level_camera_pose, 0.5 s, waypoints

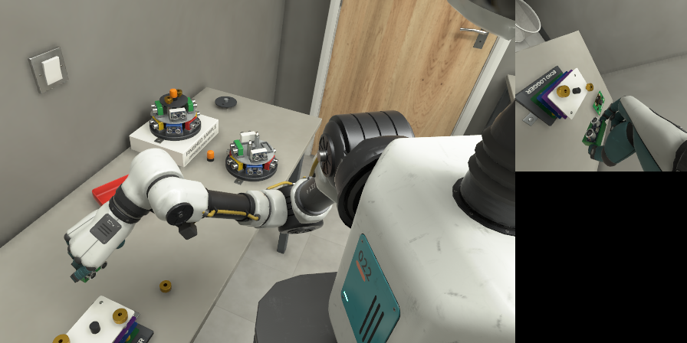R -262 579 424, -46 86 23, -45 0 -89, 28, tips 15 17 124, 15 75 125, 6 45 63, -10 42 56, -22 42 51. Base. Camera 737, 5 63 78, 100 -7 0
R434645356454586523455500411028t500500500i500500500m500500500r500500500l500500500 B500500500

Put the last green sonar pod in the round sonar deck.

R442643350450587502495500400013t500512498i501488498m500499500l501499501
